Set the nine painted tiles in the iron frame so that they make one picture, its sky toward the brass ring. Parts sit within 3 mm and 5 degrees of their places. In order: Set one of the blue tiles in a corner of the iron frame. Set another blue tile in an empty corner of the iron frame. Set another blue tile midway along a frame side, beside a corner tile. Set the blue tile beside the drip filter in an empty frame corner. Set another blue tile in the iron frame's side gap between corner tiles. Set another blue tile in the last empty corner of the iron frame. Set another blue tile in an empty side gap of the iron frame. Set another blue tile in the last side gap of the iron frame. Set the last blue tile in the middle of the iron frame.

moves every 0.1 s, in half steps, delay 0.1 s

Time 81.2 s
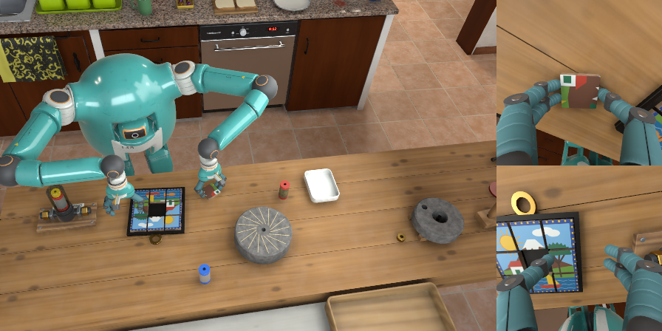C550 R406816460501600500400501492075t500453645i512546646m488545647e334756453 L479830497500600500421500438054t500536646i512466647m488466647e526747548

R430498422 L500498500t500492499i500505499m500505499
R437498432 L500482500t500490499i500507499m500507499
R447498442 L496458497500496500500t500491498
R461500458 L481438490500484500500t500491498i500508499m500508499
R475500471 L462428480500472500500
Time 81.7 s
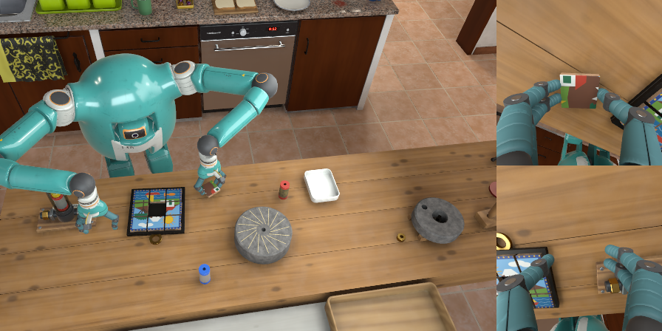C550 R389815440501600500400501492075t500453645i512546646m488546647e315756457 L478822496500600500425500434052t500535645i512466647m488466647e525744549

R487500484 L445442471500466500500e472468458
Re498492501 L437464469500462500500e461476446
L436480467500462500500e461484442
L436486467500462500500
L437494469500462500500
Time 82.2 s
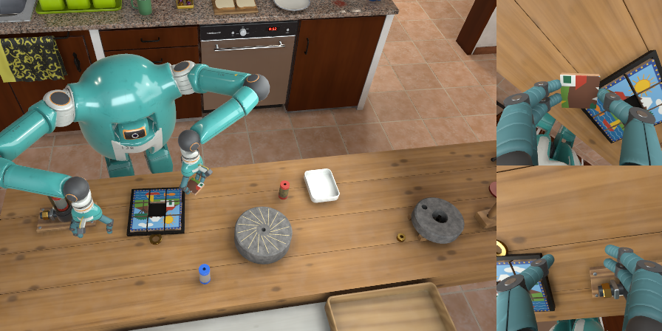C550 R387815438501600500400501492075t500453645i512546646m488546647e314754458 L461812488500600500452501413052t500535645i512466647m488467647e516738535

L437500469497462499500
L437502469497462499500
L437504469498460501500
L433508466498460501500e442494450
L430512465500462500500
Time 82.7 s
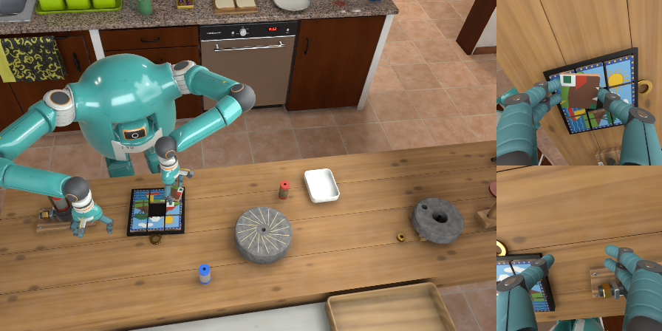C550 R387815439500600500400500492075t500453645i512546646m488546647e314754458 L444813479500600500486500401052t500535645i512466647m488467647e502737521

L434522468500468500500
L443532472498474501500
L465536483498482501500
L486532492500490500500
L497524499500496500500
